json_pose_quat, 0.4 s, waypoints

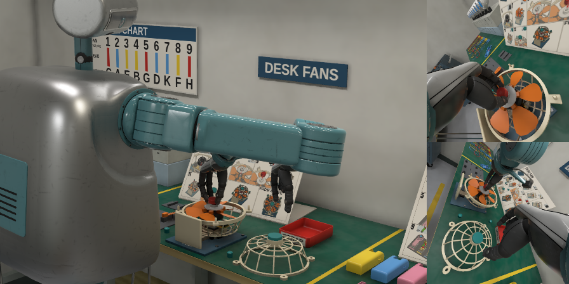R 471 -237 969, 0 0 -100, 54 84 0, 44, tips 15 6 124, 16 87 125, 6 44 74. L 489 11 917, 0 0 -100, -15 -99 0, 20, tips 15 -29 124, 24 -65 125, 7 -64 125. Base. Camera -754 -1112 1478, 72 65 -23, 67 -74 1
{"right": {"position": [0.471, -0.237, 0.969], "rotation": [0.000, -0.283, -0.959, -0.001], "gripper": 0.044, "thumb": [0.015, 0.006, 0.124], "index": [0.016, 0.087, 0.125], "middle": [0.006, 0.044, 0.074]}, "left": {"position": [0.489, 0.011, 0.917], "rotation": [0.001, -0.997, 0.074, -0.002], "gripper": 0.020, "thumb": [0.015, -0.029, 0.124], "index": [0.024, -0.065, 0.125], "middle": [0.007, -0.064, 0.125]}, "base": [0.000, 0.000, 0.000]}

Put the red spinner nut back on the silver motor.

{"right": {"position": [0.471, -0.237, 0.968], "gripper": 0.045}, "left": {"position": [0.492, 0.011, 0.917], "rotation": [-0.001, -0.900, 0.436, -0.001], "gripper": 0.005, "thumb": [0.016, -0.047, 0.119], "index": [0.023, -0.057, 0.123], "middle": [0.006, -0.055, 0.122]}}
